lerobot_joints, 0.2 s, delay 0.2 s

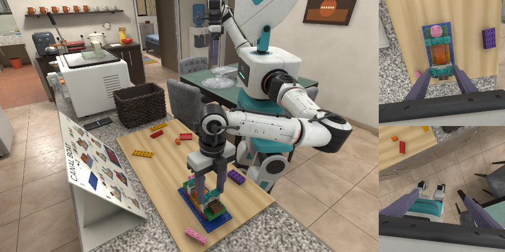R joints 150 36 -99 110 -36 100 -106, 275 -131 333, 0 0 -100, 0 -100 0, 128. L joints 93 91 -82 93 90 -101 -58, 359 563 101, 0 0 -100, -86 -50 0, 62. Torso joints 395. Base. Camera 416 982 601, 0 -85 -52, -100 2 -3
{"right_j1.pos": 150.1, "right_j2.pos": 36.4, "right_j3.pos": -99.2, "right_j4.pos": 109.5, "right_j5.pos": -35.6, "right_j6.pos": 99.8, "right_j7.pos": -106.0, "right_grip.pos": 100, "left_j1.pos": 92.7, "left_j2.pos": 90.9, "left_j3.pos": -81.8, "left_j4.pos": 92.7, "left_j5.pos": 90.3, "left_j6.pos": -101.1, "left_j7.pos": -57.9, "left_grip.pos": 49, "t1.pos": 395.2, "forward.pos": 0.0, "left.pos": 0.0, "turn_left.pos": 0.0}

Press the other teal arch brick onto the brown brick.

{"right_j1.pos": 150.1, "right_j2.pos": 36.4, "right_j3.pos": -99.2, "right_j4.pos": 109.4, "right_j5.pos": -35.6, "right_j6.pos": 99.8, "right_j7.pos": -106.0, "right_grip.pos": 100, "left_j1.pos": 92.0, "left_j2.pos": 91.2, "left_j3.pos": -82.3, "left_j4.pos": 93.0, "left_j5.pos": 90.3, "left_j6.pos": -99.8, "left_j7.pos": -57.9, "left_grip.pos": 41, "t1.pos": 395.1, "forward.pos": 0.1, "left.pos": -0.1, "turn_left.pos": 0.0}
